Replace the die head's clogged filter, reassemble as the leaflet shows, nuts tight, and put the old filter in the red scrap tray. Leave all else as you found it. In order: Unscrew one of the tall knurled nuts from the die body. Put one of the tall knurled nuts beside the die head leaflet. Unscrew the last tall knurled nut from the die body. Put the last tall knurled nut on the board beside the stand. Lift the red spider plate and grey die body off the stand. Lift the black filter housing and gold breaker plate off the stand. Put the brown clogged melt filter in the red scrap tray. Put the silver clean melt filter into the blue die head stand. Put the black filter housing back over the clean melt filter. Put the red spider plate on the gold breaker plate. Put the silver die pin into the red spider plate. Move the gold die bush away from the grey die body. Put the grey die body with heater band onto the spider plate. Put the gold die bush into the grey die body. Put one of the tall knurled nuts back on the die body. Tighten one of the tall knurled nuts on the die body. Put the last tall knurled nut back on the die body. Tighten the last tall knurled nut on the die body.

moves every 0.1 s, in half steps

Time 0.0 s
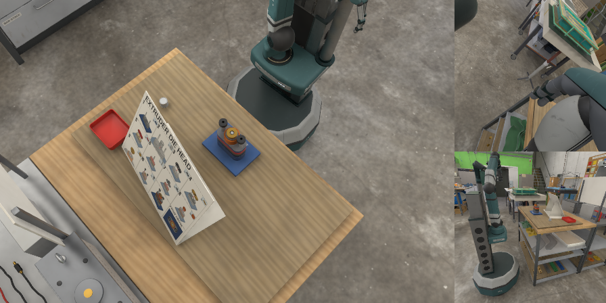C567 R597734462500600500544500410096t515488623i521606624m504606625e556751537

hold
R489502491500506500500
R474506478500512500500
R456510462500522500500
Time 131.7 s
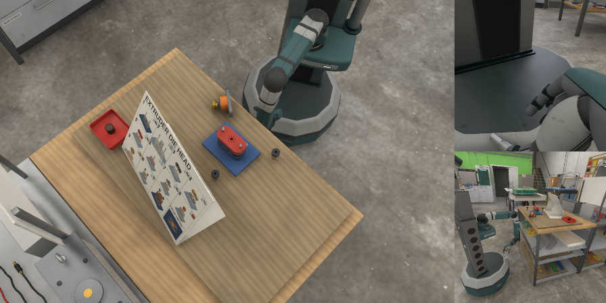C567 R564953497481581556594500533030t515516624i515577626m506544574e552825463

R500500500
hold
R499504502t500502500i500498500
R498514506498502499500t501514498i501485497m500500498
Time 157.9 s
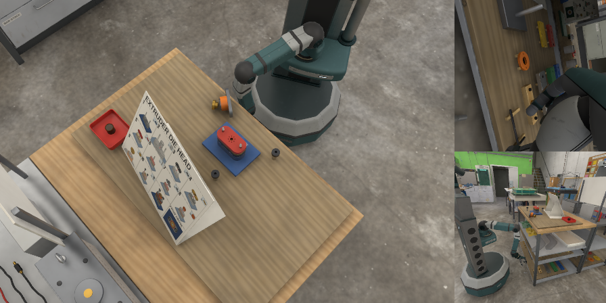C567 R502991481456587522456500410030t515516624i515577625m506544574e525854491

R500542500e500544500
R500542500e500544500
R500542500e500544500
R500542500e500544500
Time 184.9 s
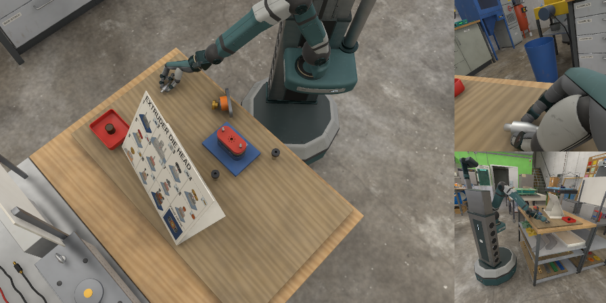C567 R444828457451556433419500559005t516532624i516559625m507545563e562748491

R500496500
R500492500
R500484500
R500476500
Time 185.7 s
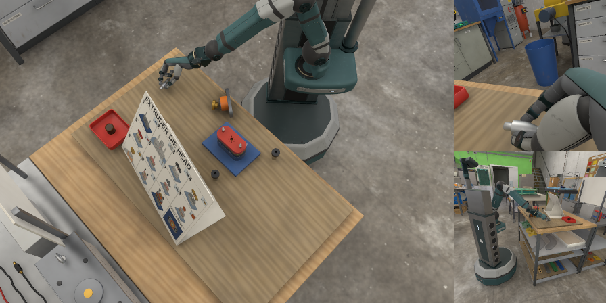C567 R444823457451556433419500559005t516533624i516559626m507545563e565746491

hold
R503490500507496498500
R504478498515492495500
R507464498523488491500
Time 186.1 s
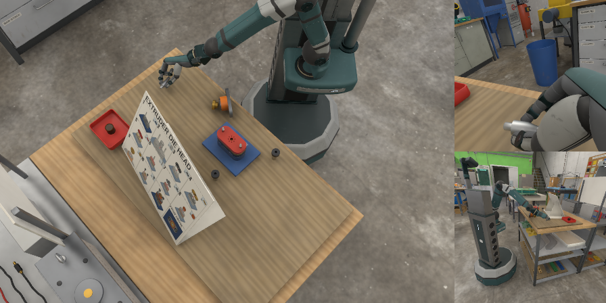C567 R444820457455562436417498556005t516533624i516559626m507545563e567746491

R510456498528484489500
R511450496529482488500
R512450495529480488500
R511452494529478488500
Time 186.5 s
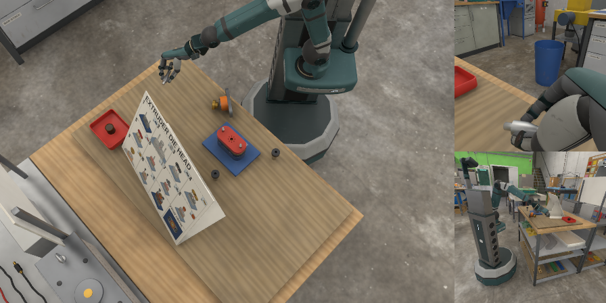C567 R447811457469578446410495544005t516533624i516559626m507545563e572744492

R512452492529478488500
R515456486529476491500
R516462482526474494500
R518468476527472497500
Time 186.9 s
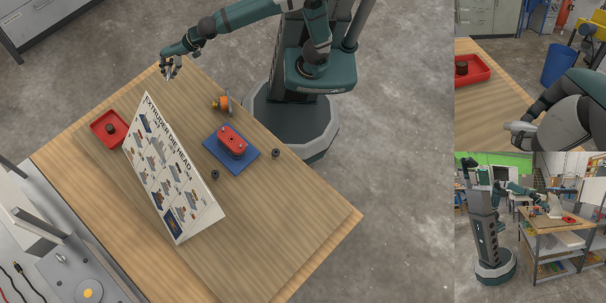C567 R451802454482589459404493526005t516533624i516559626m507545563e573744492

R522470471524472500500
R527474465523470501500
R531480461522470505500
R532484456520468507500
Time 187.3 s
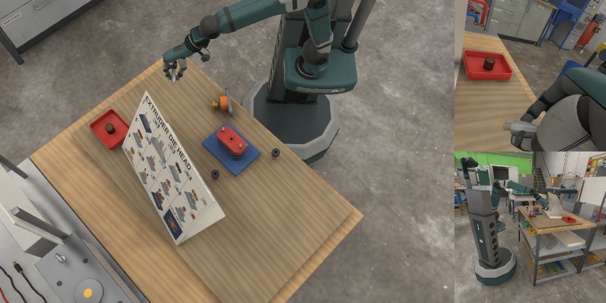C567 R457798448488595472401488502005t516533624i516559626m507545563e576743491

R534486455519468509500
R535488453518468510500
R538488453518468510500
R538488453518468510500
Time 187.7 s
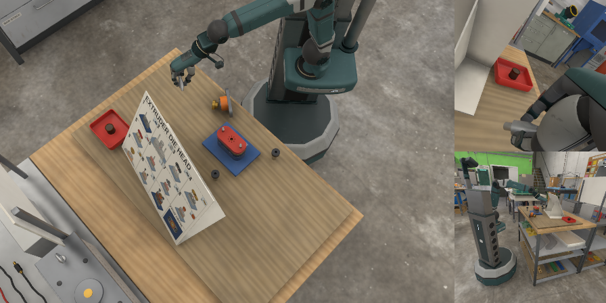C567 R464795439486597483404482477005t516533624i516559626m507545563e580742491

R536490452516468512500
R538490453518468513500
R538490453518468513500
R539488452516470512500
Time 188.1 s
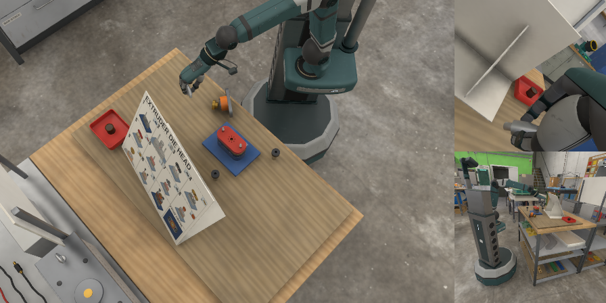C567 R471793430479597492414478453005t516533624i516559626m507545563e583742491

R540488453516470512500
R540490453518470513500
R540492453517468514500
R540490453517468514500
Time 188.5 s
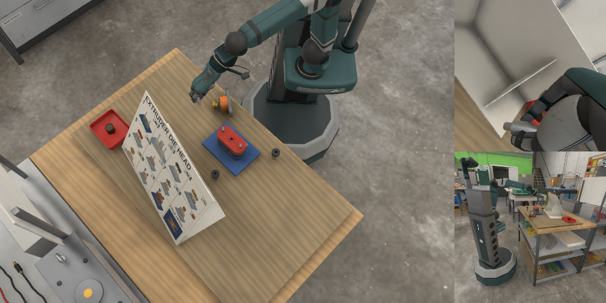C567 R479791421470596499430477432005t516533624i516559626m507545563e587741492

R542490454515470513500
R542492454514470515500
R544492456515470516500
R544492456515468516500
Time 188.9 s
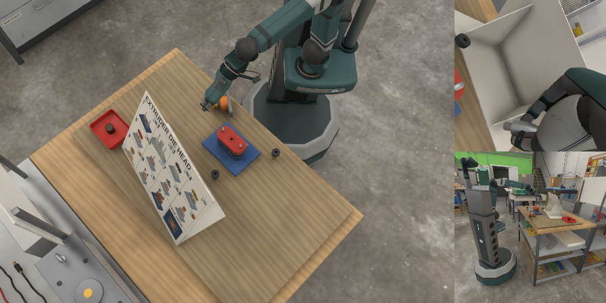C567 R488789412460591502450479416005t516533624i516559626m507545563e589741492

R544492456515470516500
R544494456514470517500
R545494457514470517500
R548494457514470517500
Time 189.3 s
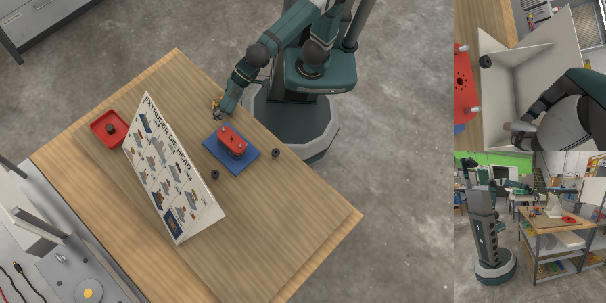C567 R496788404448585501472484405005t516533624i516559626m507545563e591741493

R547494458514470517500
R545504457511470518500
R545514457511472518500
R541524461510476513500
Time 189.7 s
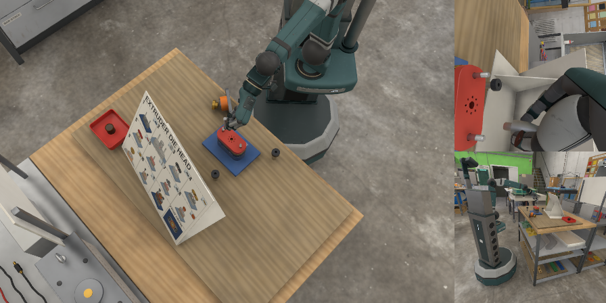C567 R504789395437578496495491401005t516533624i516559626m507545563e593741493

R535530469508480509500
R523536480506488505500
R512538489
R504534495
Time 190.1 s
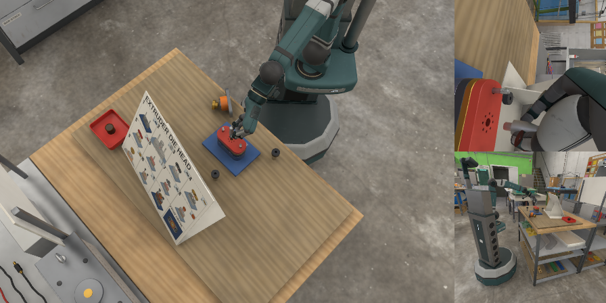C567 R508796392435576494502494400005t516533624i516559626m507545563e592741492

R501526498
R503514500500500500500
hold
R500500500
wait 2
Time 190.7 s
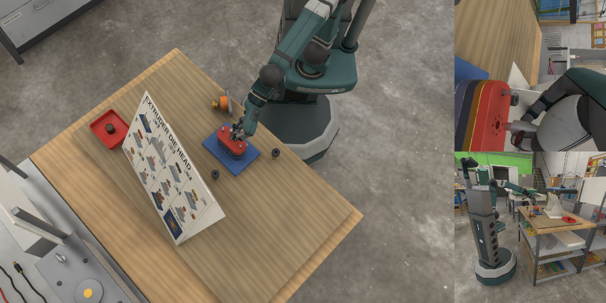C567 R508799391435576494503494400005t516533624i516559626m507545563e592741492

R502504501497500503500
R500508503493500505500
R500510503
R499508502
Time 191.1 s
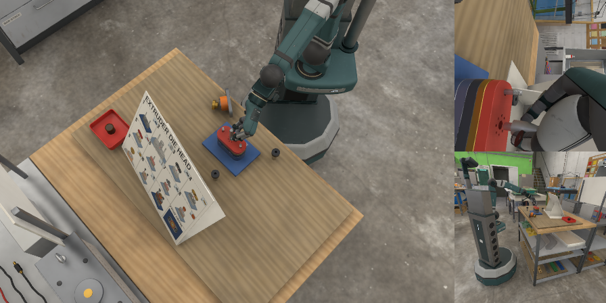C567 R508800392433574492502491400005t516533624i516559626m507545563e592741492

R500508500
R500508500
hold
R500502500
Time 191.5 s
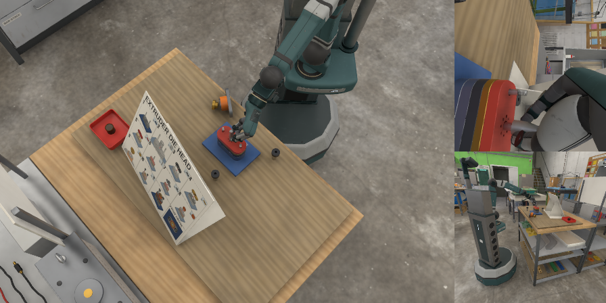C567 R508802392433574492502491400004t516533624i516559626m507545563e592741492

hold
hold
R500500500
R503498500
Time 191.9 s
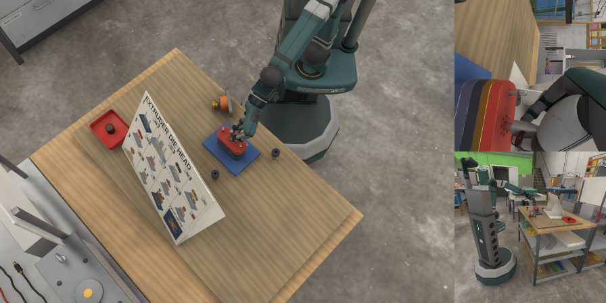C567 R508802392433574492503492400004t516533624i516559626m507545563e592741492

hold
hold
R500500500
hold
hold
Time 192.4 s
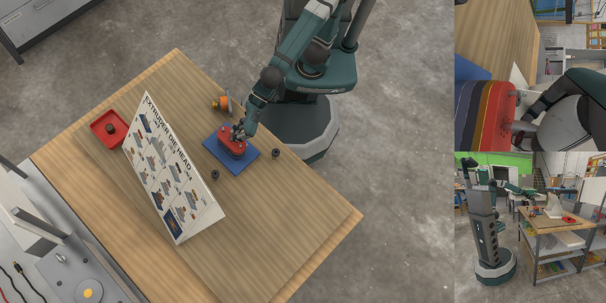C567 R509802392434574492503491400004t516533624i516559626m507545563e592741492

hold
R499500502
hold
R498500499
R500502497
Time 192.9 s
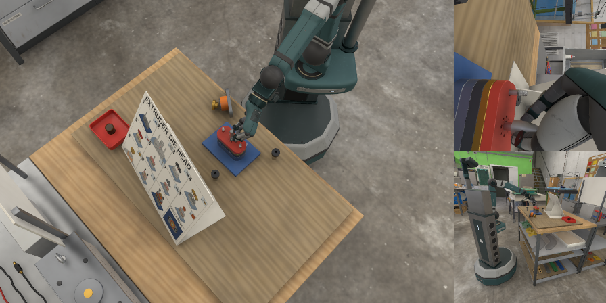C567 R508802392433574492503491400004t516533624i516559626m507545563e592741492

R501504498
R502506501
hold
hold
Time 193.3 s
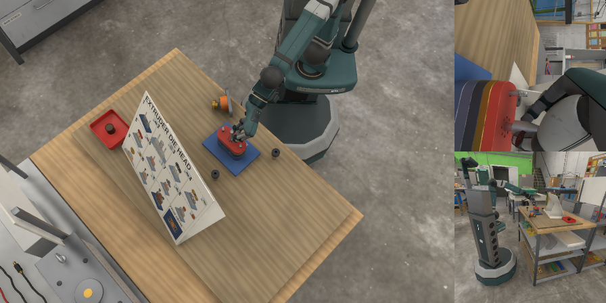C567 R509802392433574492503491400004t515533624i516560626m507545563e592741492

R500502500500500500500
R500498500
Rt504517494i503482493m500500499
hold
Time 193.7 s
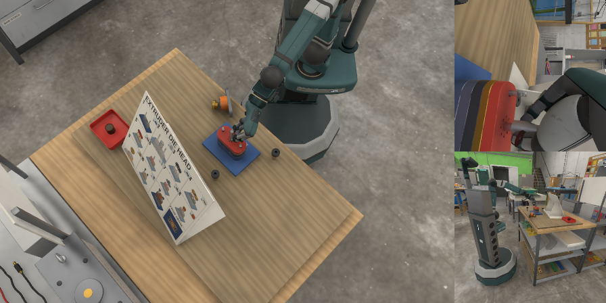C567 R509802392433574492503491400004t516533624i517560626m507545563e592741492

R497500500
R497502500
R500504500
R500506500
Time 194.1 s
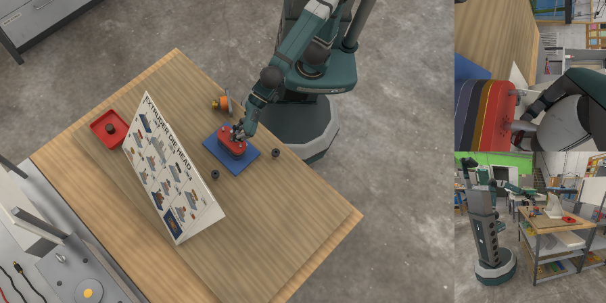C567 R508802392433574492503491400004t517533624i517560626m507545562e592741492

R500506500
hold
hold
R502502501
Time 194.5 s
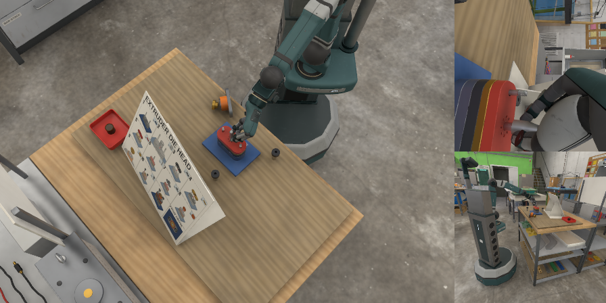C567 R508802392433574492503491400004t516533624i517560626m507545562e592741492

R502500501
R502500501
hold
hold
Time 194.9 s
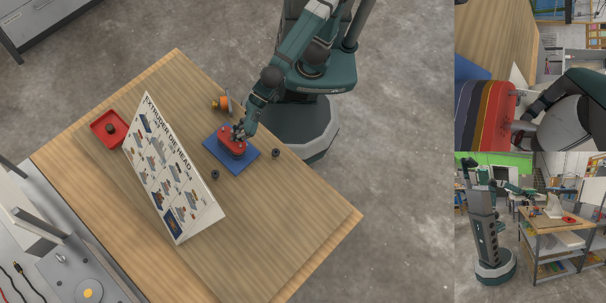C567 R509802392433574492503491400004t517533624i517560626m507545562e592741493

R499502502
hold
R498502499
hold
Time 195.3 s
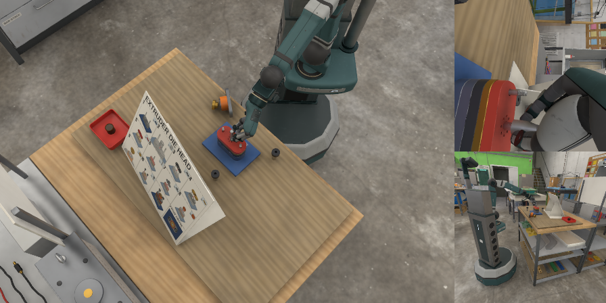C567 R508802392433574492503491400004t517533624i518560626m507545562e592741492

R500502497
hold
R501502498
hold
